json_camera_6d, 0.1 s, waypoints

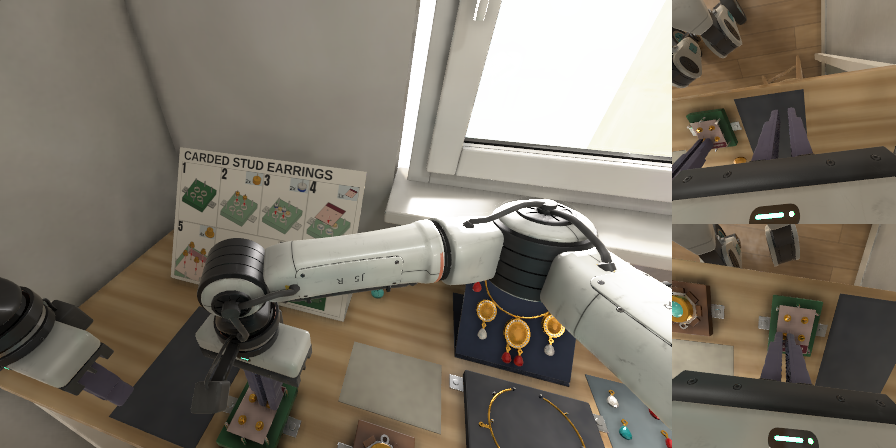R -99 260 441, 0 80 60, -95 -18 24, 7. L -306 230 403, 4 72 69, -96 -17 23, 15. Base. Camera 515, 0 -80 -60
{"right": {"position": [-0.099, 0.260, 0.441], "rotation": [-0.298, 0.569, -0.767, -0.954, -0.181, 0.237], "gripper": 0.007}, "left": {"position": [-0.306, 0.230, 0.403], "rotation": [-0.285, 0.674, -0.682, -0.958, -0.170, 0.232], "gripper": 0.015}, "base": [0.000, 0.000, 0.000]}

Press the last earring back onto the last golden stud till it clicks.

{"right": {"position": [-0.099, 0.263, 0.443], "rotation": [-0.299, 0.568, -0.767, -0.954, -0.185, 0.235], "gripper": 0.015}, "left": {"position": [-0.306, 0.230, 0.403], "rotation": [-0.285, 0.674, -0.682, -0.958, -0.170, 0.233], "gripper": 0.015}, "base": [0.000, 0.000, 0.000]}
